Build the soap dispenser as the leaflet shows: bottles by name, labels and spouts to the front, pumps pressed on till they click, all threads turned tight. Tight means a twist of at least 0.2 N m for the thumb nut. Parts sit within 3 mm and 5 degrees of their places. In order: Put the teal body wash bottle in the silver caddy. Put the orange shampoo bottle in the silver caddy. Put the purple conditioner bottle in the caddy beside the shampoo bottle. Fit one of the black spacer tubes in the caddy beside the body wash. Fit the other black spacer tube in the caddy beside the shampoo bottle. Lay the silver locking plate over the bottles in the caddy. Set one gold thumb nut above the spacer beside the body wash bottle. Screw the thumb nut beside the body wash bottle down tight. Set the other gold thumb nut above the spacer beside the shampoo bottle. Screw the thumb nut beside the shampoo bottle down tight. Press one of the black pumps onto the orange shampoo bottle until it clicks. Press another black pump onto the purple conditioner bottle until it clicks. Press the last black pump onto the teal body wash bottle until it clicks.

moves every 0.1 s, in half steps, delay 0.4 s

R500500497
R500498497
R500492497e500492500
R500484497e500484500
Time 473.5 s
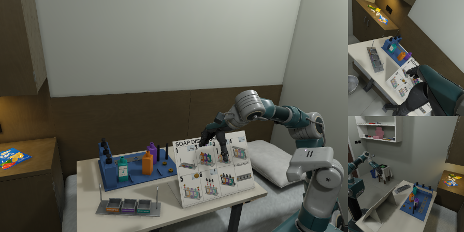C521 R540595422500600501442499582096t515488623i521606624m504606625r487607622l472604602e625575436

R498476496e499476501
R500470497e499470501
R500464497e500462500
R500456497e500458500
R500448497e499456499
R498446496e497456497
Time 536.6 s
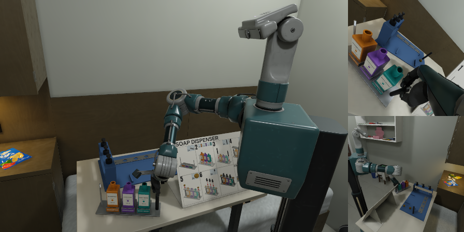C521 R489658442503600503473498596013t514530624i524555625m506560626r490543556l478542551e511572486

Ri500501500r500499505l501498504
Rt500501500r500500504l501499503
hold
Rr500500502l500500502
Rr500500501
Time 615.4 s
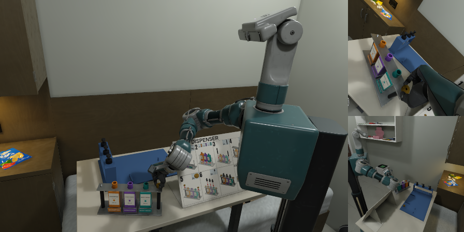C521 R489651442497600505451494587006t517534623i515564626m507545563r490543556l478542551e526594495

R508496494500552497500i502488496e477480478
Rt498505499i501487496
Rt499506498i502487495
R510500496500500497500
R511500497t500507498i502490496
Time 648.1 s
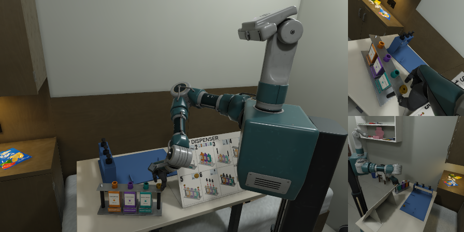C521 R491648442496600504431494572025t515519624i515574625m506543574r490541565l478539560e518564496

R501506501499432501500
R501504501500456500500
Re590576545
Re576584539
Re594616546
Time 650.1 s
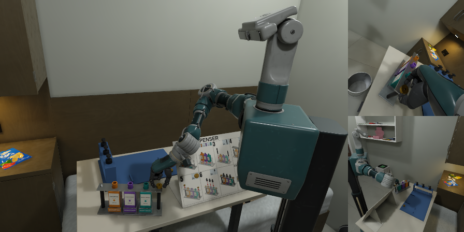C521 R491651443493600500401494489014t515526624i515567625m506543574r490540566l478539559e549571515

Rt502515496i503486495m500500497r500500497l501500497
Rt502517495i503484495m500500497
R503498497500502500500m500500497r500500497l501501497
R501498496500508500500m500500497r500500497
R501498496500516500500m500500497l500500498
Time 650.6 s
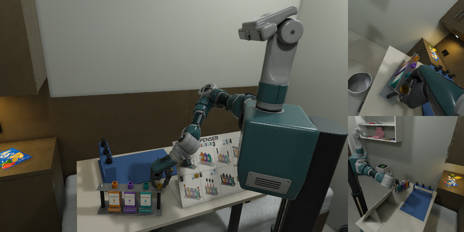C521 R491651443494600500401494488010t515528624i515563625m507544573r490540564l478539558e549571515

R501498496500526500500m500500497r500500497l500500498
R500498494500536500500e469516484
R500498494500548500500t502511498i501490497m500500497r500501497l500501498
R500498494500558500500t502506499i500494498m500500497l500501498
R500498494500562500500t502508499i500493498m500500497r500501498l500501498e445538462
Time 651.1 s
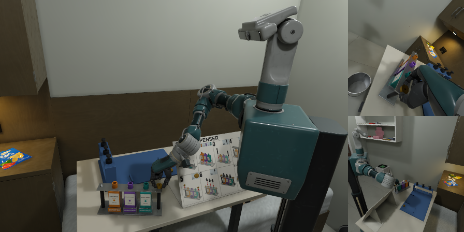C521 R491651443494600501400494499010t515529624i516563625m507544568r490540560l479540555e547573514

R500500494503562500500t503509498i501490497m500501498r500501499
R498500496503562500500t502510497i501488496r500501499l500501499
R500498494501562499500t503511497i502486496m500501499r500501499e457538461
R501498496500562500500t502512496i502485495r500501499
R501498496500562500500t502513496i502484495r499501499e464532457
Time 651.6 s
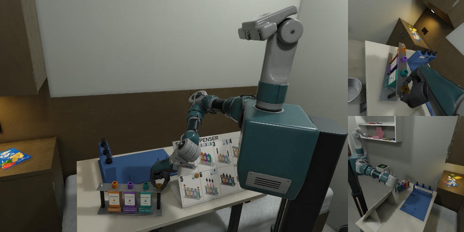C521 R491651442495600502411494546008t515530624i516563625m507544564r490541557l478541552e535581506

R501498493501562499500t502514496i502482494e457512459
R501498493501562499500i503482494e451490459
R500498494501562499500t502512496i503482494r500501500e452476463
R501498496500562500500e455468463
R500498494500562500500e463468470
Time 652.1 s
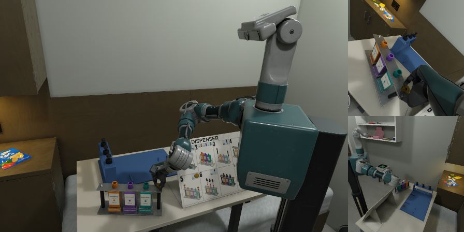C521 R490651442497600504448495585007t516532623i515563625m507545563r490543556l478542551e524589496

R501498493500558500500e471476475
R501498493499538499500
hold
R504498493499502499500
hold
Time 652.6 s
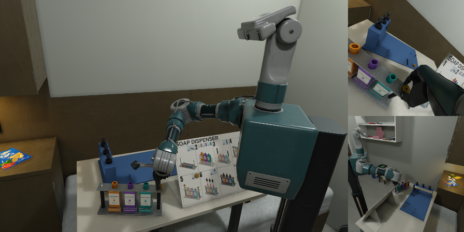C521 R490651443499600506499494600006t515533623i516564626m507545563r490543556l478542551e514583487

R501498496500500500500
hold
hold
hold
Rt502509497i502484495
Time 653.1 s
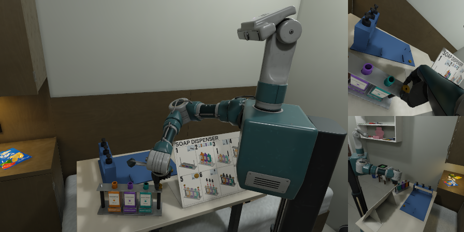C521 R490651443499600506506494600006t516533623i516564626m507545563r490543556l478542551e514583487

Rt501504499i501493498
Rt500499500i500501500
hold
R501500496t500498500i500501500
Rt500497500
R501500499t500495500i500502499m500500501
Rt499490501i500507499m500499505r500500503l500500503
Rt499491501i500508499m500498507r500498506l501498505
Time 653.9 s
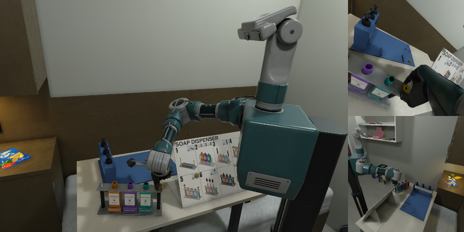C521 R490650442499600506507494600010t516532623i515568626m507545563r490543556l478542551e514583487

Rt499493501i499505500m500498508r500496505l501497506
R500500497500498500500i499500500m499500506r500498505l500499503
R501496496500478500500t500498500r500501503l500500502e493468502
R504494493500454500500i500499500m500501502r500501503l500500502e492450506
R506490494500434500500r500500502l501499502e499442516
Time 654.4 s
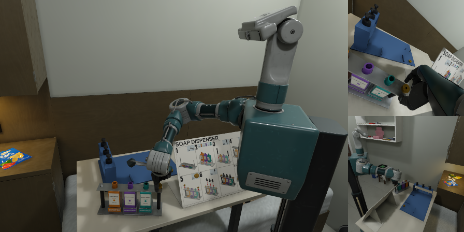C521 R490650442499600506506494600023t515522624i515576625m507543570r490541561l478540556e514583487

R508490497501422499500m500500501l501499502e510450524
R506490500500412500500r500499501e529458542
R506496500500406500500
R506498500500404500500
R506500500500404500500
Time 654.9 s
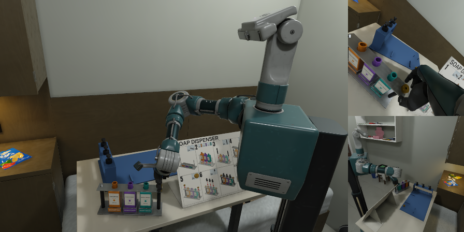C521 R490649442497600505465494593024t515520624i515575625m506544574r490541565l479539559e513573489

R504504501500408500500
R504506501500412500500
R501508501500420500500
R501506501497430500500
R500504500497456500500
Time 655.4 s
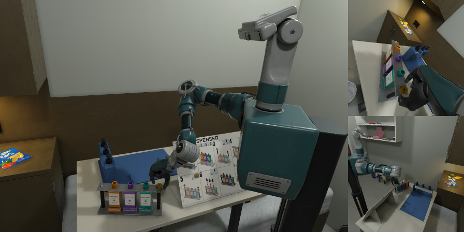C521 R491649442495600503407494537024t515520624i515575625m506544574r490540566l479539560e527563503

R500500500499482501500
hold
R499500499
hold
hold
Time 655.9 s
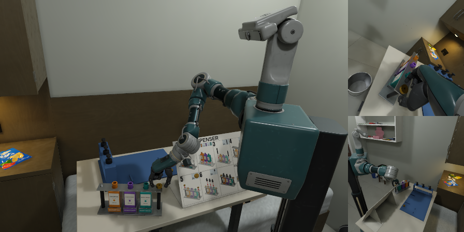C521 R492650443494600500401494488024t515520624i515575625m506544574r490540566l479539560e539557511

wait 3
R503498497t500501500i500498500
R506498497501500499500t500505500i500495500e510510504
hold
R504500498t500504500i500495500
Rt500504500i500495500
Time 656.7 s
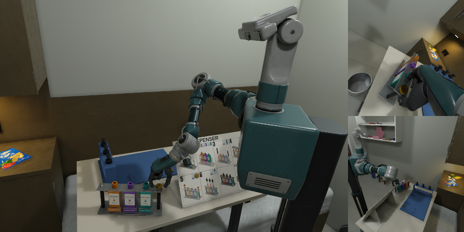C521 R491650443494600500401494489024t515520624i515574625m506543574r490540566l479539560e540557511

Ri500495500
Rt500504500i500495500
Rt500504500i500499500
Rt500504500
Rt500499500i500497499
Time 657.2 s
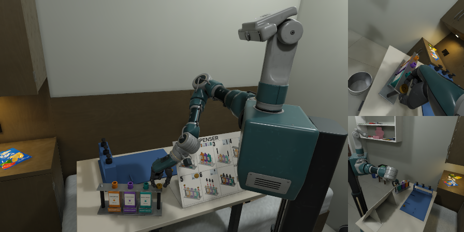C521 R492650443494600501401494488014t515526624i515568626m506543574r490540566l479539560e541558512

Rt500504499i501492498m500500499r500500499l500500499
R500500497500506500500t500506498i501489497m500500497r500500497l501500497
R501500496500516500500i501490498e500520503
R503498494501528501500t501507498i501492498m500500497r500500497l501500497e497538503
R503498497501536501500m500500497r500500497l500500497e494548497
R501500496500548500500t502509498i501490498m500500497e483556489
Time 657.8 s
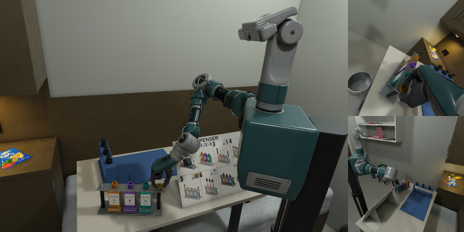C521 R492650443494600501401494489011t515529624i515566625m506544573r490540565l479539559e540559512

R500498494500556500500t501510498i501488497m500500497r500500497l500501498
R501500493500562500500m500500497r500501497l501501498
R500500494500562500500t501512497i502486496m500500497l501501498e450536463
R500500494501562499500t502513496i502484495m500500497r500501498l500501498e447530457
R500498494503562500500t503514495i503482494m500500497e447522457
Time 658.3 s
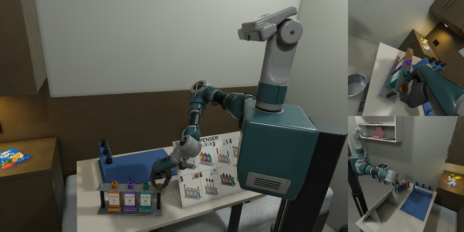C521 R492650443494600502402494520010t515530624i515566626m506544568r490540561l479539555e536570509

R500498494503562500500m500501498r500501498
R501498493500562500500l500501499e467532463
R501498493500562500500r499501499
R501498493500562500500e471520464
R501498493500562500500e464492465
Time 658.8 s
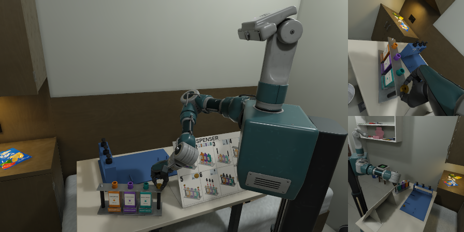C521 R491650443496600504427494568008t515531624i515565625m506544564r490541557l479541552e524579499

R500498494500562500500r500502499e458468463
R500498494501562499500e458458463
R500496494501558499500e468466470
R500496494500538500500
Re494490494
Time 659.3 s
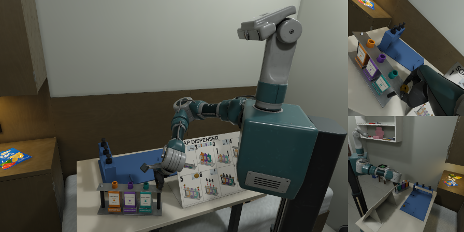C521 R491650443498600505473495596008t516532623i516566626m506545563r490542556l478542551e516581490

hold
hold
R501498496500500500500
Rt501511497
hold
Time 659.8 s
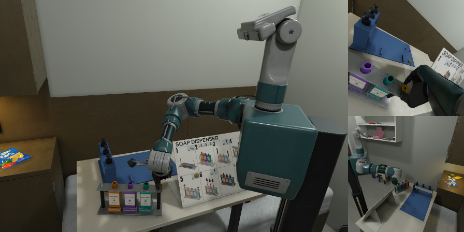C521 R491650443500600506506494600008t516532623i516566626m506545563r490543555l478542551e511576486

R501498496
Rt501510497i502484495
Rt500504499i500493499
R500498492t500499500i500501500
R500498492497500500500i500501500
Rt500498500i500501500
Rt500497500i500500499
Rt500494500i500502499m500500501
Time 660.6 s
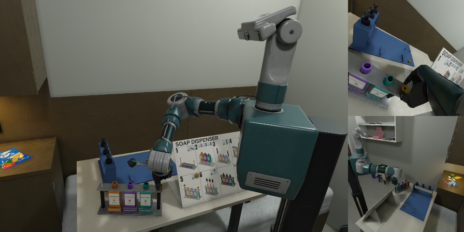C521 R490650443500600506506494600010t516531623i515567626m506545563r490543555l478542551e511576486

Rt499491501i500505499m500499505r500499502l500499501
Rm500500506r500498506l501498505
R501498499t500495501m500500506r500498504l500498504
R501498499500498500500t500497500i499500500m500500506r500498507l501498504
R503496497500480500500i500499500m500499505l501498503e494472497
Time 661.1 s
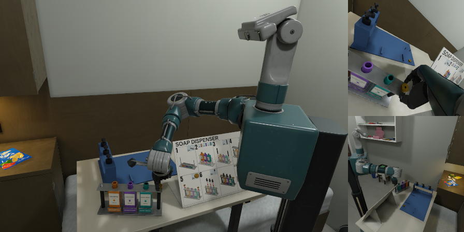C521 R490650442500600505506495600018t516525624i515572625m506544565r490543556l478542551e511576486

R503494497501454501500r500499505e493452499
R503490497501432501500r500500502l500500502
R506490497500420500500
R506492500500414500500
R507496501500408500500l500501501e541470550
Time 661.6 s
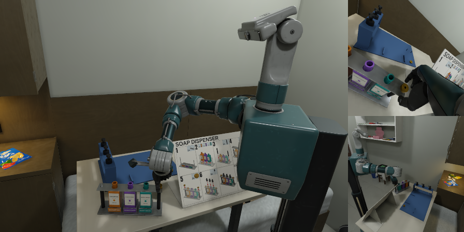C521 R490650442499600505491495599024t515520624i515575625m506543574r490540565l479538557e511571486

R506498500500404500500e567494572
R506500500500404500500
R504504501500408500500
R503506500500412500500
R503508500500420500500
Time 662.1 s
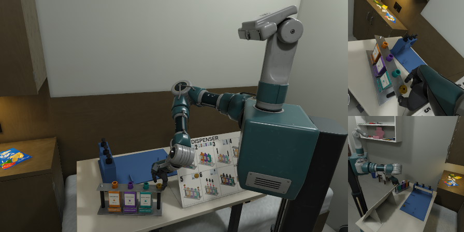C521 R491648442496600504424495565024t515520624i515574625m506543574r490540566l478539559e519564496

R501508501499430501500
R501504501499454501500
Re589574543
R499500499e586602541
hold
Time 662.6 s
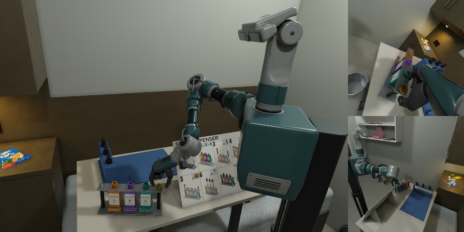C521 R492650443494600502400494496024t515520624i515574625m506543574r490540566l478539559e537557510

hold
hold
hold
hold
R504500498
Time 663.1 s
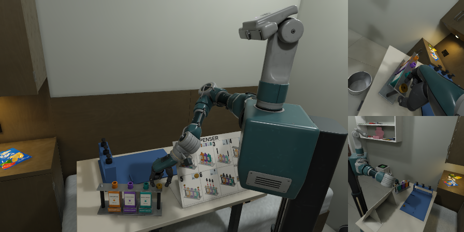C521 R492650443494600501401494488024t515520624i515574625m506543574r490540566l478539559e549569515

hold
hold
hold
R501500499t500504500i500496500
R503500497499500499500t500505500
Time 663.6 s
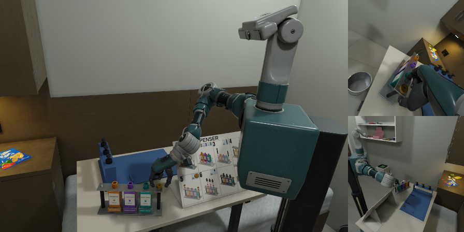C521 R492650443494600501401494488024t515520624i515574625m506543574r490540566l478539559e549570515

Ri500496500
Rt500504500i500496500
Rt500503500i500496500
R501500499t500503500i500496500
Rt500504500i499500500
hold
Rt500504500i500501500
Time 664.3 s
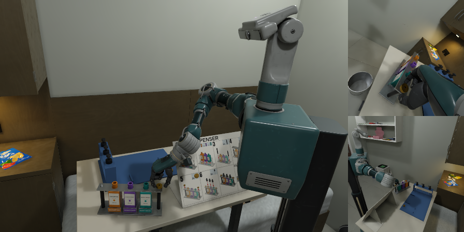C521 R492650443494600500401494488016t515525624i515569625m506543574r490540566l478539559e549570516

Rt500504500
hold
Rt499500500i500498500
R500500497500506503500t500506498i500492498m500500499r500500499l501500499
R500498497500516503500t501512496i502486496m500500497r500500497l501500497
R501498496500528500500t502516494i502483495
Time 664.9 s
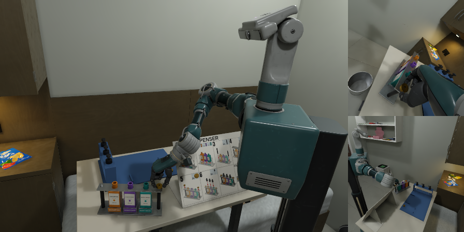C521 R492650443494600500401494488010t515531624i515570626m506543574r490540566l478539559e550570516

R500498494500536500500t502515495m500500497r500500497l501500497
R500498494500546500500t502515495m500500497r500500497l501500498e458526477
R500498494501556501500m500500497l500500498
R498498493501562499500m500500497r500500497l500500498
R498498493501562499500m500500497l500500498e442536459
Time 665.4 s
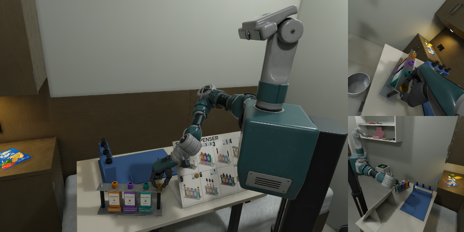C521 R492651443494600501400494506008t515532624i515567625m507543571r490540563l479539556e546573514

R498498493500562500500m500500497r500501497l500501498
R500498494501562501500
R500498494503562500500m500501497l500501499e458538457
R498498493501562499500r499501499l500501499e459530458
R497498494500564500500e457512459
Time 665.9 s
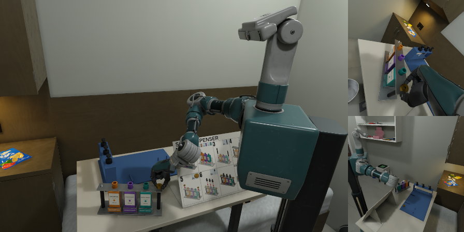C521 R492651443495600503416494554008t514532624i515567625m507543566r490540559l479540553e533582505

R498498496500560500500e454490461
R498496496501546499500r500501499l500501499e461480471
R498496496501532499500e477486484
R500496497500524500500e487492488
R501498496500520500500e488492489
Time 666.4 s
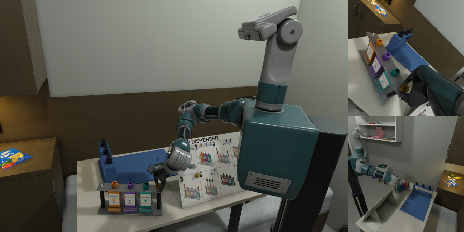C521 R491651442497600504457495590008t514532624i515567625m507544563r490541557l478541552e522588495

R501498496500520500500e487488490
R500496497500520500500e487486490
R500496497500520500500e488490489
R500496497500520500500e490490490
R501496496500522500500t505515495r500501500e490490490
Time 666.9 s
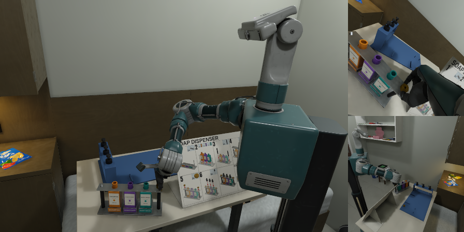C521 R491651442499600505478495597008t514532624i515567625m507544563r490542556l478542551e518585491

R501498496500522500500
R500498497500522500500e491492492
R500496497500520500500
hold
hold
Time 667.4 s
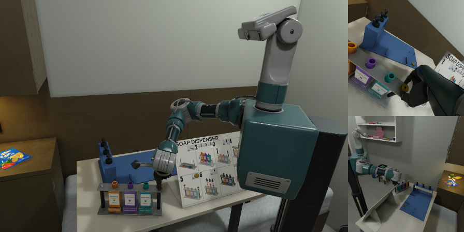C521 R491651442499600505496495600008t514532624i515567625m507544563r490543556l478542551e515583488

hold
Rt501507498i501492498
Rt499499500i500501500
hold
Rt499498500i500501500
Rt499497500i500501500
Rt499497500i500502500
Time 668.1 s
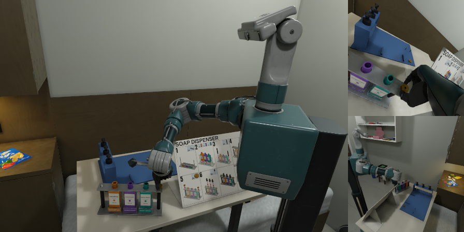C521 R491651442500600505505495600009t516533624i515568625m507544563r490543556l478542551e514583488

Rt499491501i500506500m500499504r500499502l500499503
Rt500491501i500506500m500500506r500498506
Ri500503500m500500506r500499505l501498506
Rt500496500i500499500m500500506r500499503l500499503
R501498496500488500500t500498500m500499505r500500502l500500503e493476499
R503496497500464500500r500500502l500500502e490452502
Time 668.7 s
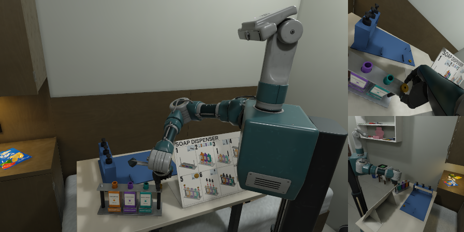C521 R491650442500600505505495600018t515526624i515574625m507544565r490542557l478541552e514583488

R503492497500440500500m500500502r500500502
R507490498500424500500r500500502e509446522
R507490498500414500500r500500502l501500501e522454532
R506494500501408501500e534456543
R504498501501406501500
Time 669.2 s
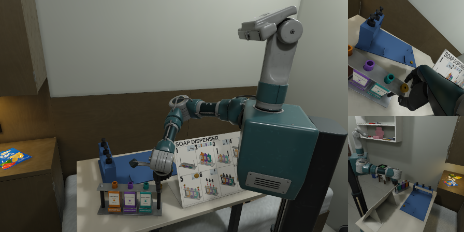C521 R491650442499600505489495599024t515520624i515574625m507543573r490541563l478540558e513576488

R504500501500404500500r500499501l500499501
R506502500499406499500
R506506500499410499500
R503506500499418501500
R501506501499426501500
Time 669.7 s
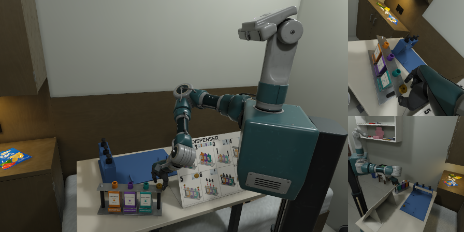C521 R491649443495600504422494562024t515520625i515574625m507543574r490541565l479540559e522564499

R499504501499446501500
R500502500500474500500
hold
R500500497
Re574586535
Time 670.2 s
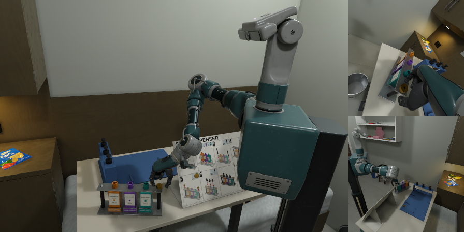C521 R492650443494600501400494494024t515520625i515574625m507543574r490540566l478539560e539557511

Re592612543
R506502508500502500500
hold
hold
R499500499t500505500i500495500
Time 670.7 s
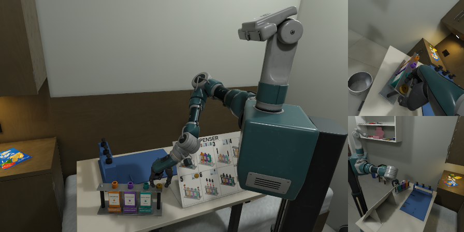C521 R492650442494600500401495488024t515520625i515574625m507543574r490540566l478539560e549568515

R503500503500500503500
R504498504t500505500i500495500
Rt500505500i500495500
Rt500504500i500499500
Rt500504500
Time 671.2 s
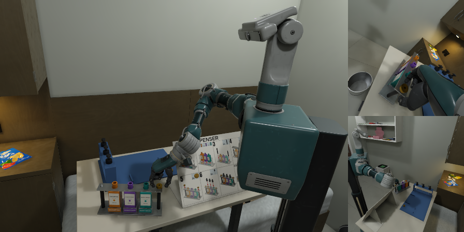C521 R492650444494600500401494488021t515522625i515572625m507543574r490540566l478539560e551571516

Rt500505500
hold
Rt500504500
Rt500505500
R501500499500502500500
